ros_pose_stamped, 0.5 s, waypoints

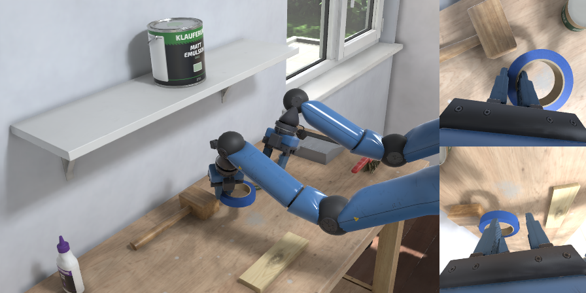R 660 121 161, 10 46 -88, -99 3 -10, 46. L 744 247 116, 35 -21 -91, -60 -80 -5, 20. Camera -33 1133 884, 59 -67 -46, -77 -64 -5
right_pose: {position: {x: 0.6599, y: 0.1209, z: 0.1606}, orientation: {x: -0.684, y: 0.689, z: 0.129, w: 0.203}}
right_gripper: {position: 0.0458}
left_pose: {position: {x: 0.7436, y: 0.2470, z: 0.1157}, orientation: {x: 0.927, y: -0.312, z: 0.203, w: 0.043}}
left_gripper: {position: 0.0204}

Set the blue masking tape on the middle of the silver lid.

right_pose: {position: {x: 0.6602, y: 0.1212, z: 0.1602}, orientation: {x: -0.684, y: 0.688, z: 0.129, w: 0.204}}
right_gripper: {position: 0.0428}
left_pose: {position: {x: 0.7446, y: 0.1732, z: 0.1209}, orientation: {x: 0.878, y: -0.426, z: 0.211, w: 0.060}}
left_gripper: {position: 0.0000}
